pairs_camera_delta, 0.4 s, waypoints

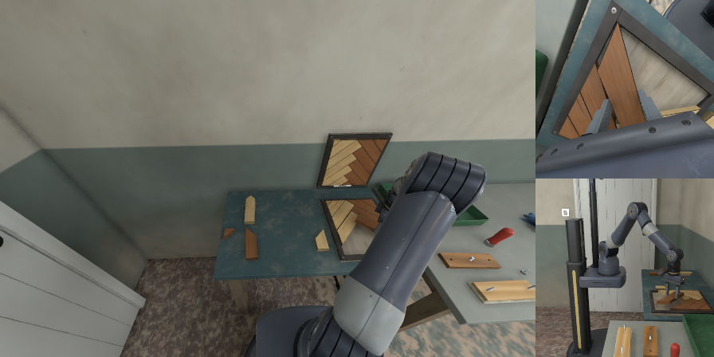R 479 203 769, -1 75 66, -61 51 -60, 49. Base. Camera 733, 0 -75 -66

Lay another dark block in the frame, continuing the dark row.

position x=+15 y=+6 z=+8 rotation rx=+0.3 ry=+3.9 rz=+3.1 grip=-12 | base forward=+0 left=+0 turn_left=+0.0
